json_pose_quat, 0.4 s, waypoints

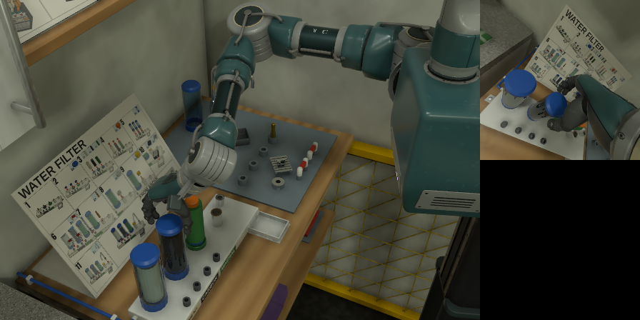R 530 -4 184, 0 0 -100, 94 -34 0, 67, tips 15 5 125, 24 88 126, 6 88 126, -10 40 66, -21 39 59. Base. Camera 282 708 962, 10 -76 -64, -99 -12 -2
{"arm": {"position": [0.530, -0.004, 0.184], "rotation": [0.001, -0.817, -0.576, 0.002], "gripper": 0.067, "thumb": [0.015, 0.005, 0.125], "index": [0.024, 0.088, 0.126], "middle": [0.006, 0.088, 0.126], "ring": [-0.010, 0.040, 0.066], "little": [-0.021, 0.039, 0.059]}, "base": [0.000, 0.000, 0.000]}

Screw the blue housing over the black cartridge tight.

{"arm": {"position": [0.531, -0.001, 0.184], "rotation": [0.002, -0.829, -0.560, 0.002], "gripper": 0.054, "thumb": [0.015, 0.012, 0.125], "index": [0.024, 0.080, 0.126], "middle": [0.006, 0.079, 0.126]}, "base": [0.000, 0.000, 0.001]}
